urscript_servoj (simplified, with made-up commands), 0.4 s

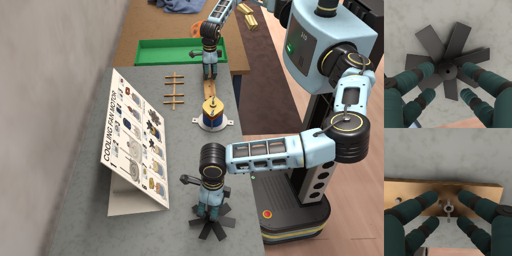R joints 88 74 -105 126 -101 76 -33, 372 -275 35, 0 0 -100, -8 -100 0, 23, tips 18 -19 131, 19 19 131, -19 19 131, -19 -19 131. L joints 99 63 -113 79 -84 76 -105, 512 425 63, 0 0 -100, -49 -87 0, 32, tips 19 24 131, 19 -24 131, -19 -24 131, -19 24 131. Torso joints 716. Base. Camera 623 884 866, -10 -70 -70, -99 17 -3
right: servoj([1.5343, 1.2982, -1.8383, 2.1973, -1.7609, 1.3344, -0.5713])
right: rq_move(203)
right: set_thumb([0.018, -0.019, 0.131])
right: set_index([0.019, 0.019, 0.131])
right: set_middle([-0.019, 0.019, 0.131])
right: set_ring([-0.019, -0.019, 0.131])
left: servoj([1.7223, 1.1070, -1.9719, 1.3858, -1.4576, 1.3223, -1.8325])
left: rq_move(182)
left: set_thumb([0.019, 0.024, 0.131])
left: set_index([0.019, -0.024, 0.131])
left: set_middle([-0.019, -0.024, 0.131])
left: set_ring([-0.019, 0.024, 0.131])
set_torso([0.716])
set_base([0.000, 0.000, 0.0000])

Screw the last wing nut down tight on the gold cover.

right: rq_move(244)
right: set_thumb([0.018, -0.009, 0.131])
right: set_index([0.019, 0.011, 0.131])
right: set_middle([-0.019, 0.009, 0.131])
right: set_ring([-0.019, -0.011, 0.131])
set_base([0.000, 0.000, 0.0003])
